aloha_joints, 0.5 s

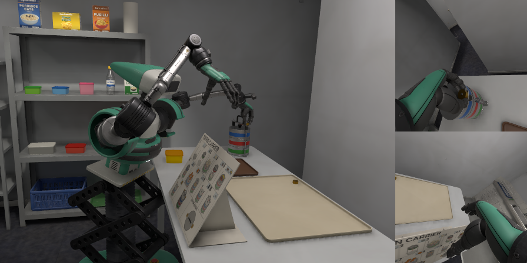R joints 129 37 -57 98 81 -115 55, 496 -136 1169, 0 0 -100, 100 0 0, 96, tips 15 -12 123, 21 106 124, 4 106 125, -13 107 122, -28 104 102. L joints 78 109 -49 99 67 -86 64, 399 660 963, 0 1 -100, -30 -95 -1, 23, tips 14 -29 124, 23 -67 125, 6 -68 125, -9 -40 66, -21 -39 60. Torso joints 127. Base. Camera 866 -1206 1312, -38 90 -21, 92 39 3
[1.367, 1.902, -0.850, 1.731, 1.172, -1.509, 1.124, 0.24, 0.014, -0.029, 0.124, 0.023, -0.067, 0.125, 0.006, -0.068, 0.125, -0.009, -0.040, 0.066, -0.021, -0.039, 0.060, 2.259, 0.654, -0.999, 1.702, 1.411, -2.005, 0.956, 1.00, 0.015, -0.012, 0.123, 0.021, 0.106, 0.124, 0.004, 0.106, 0.125, -0.013, 0.107, 0.122, -0.028, 0.104, 0.102, 0.127, 0.000, 0.000, 0.000]

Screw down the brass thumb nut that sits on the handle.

[1.583, 1.956, -1.035, 1.505, 1.787, -1.219, -0.207, 0.05, 0.016, -0.041, 0.121, 0.023, -0.060, 0.124, 0.006, -0.060, 0.123, -0.010, -0.040, 0.060, -0.020, -0.039, 0.054, 2.266, 0.651, -0.997, 1.698, 1.413, -2.009, 0.955, 1.00, 0.015, -0.012, 0.123, 0.021, 0.106, 0.124, 0.004, 0.106, 0.125, -0.013, 0.107, 0.122, -0.028, 0.104, 0.102, 0.126, 0.000, 0.000, 0.000]
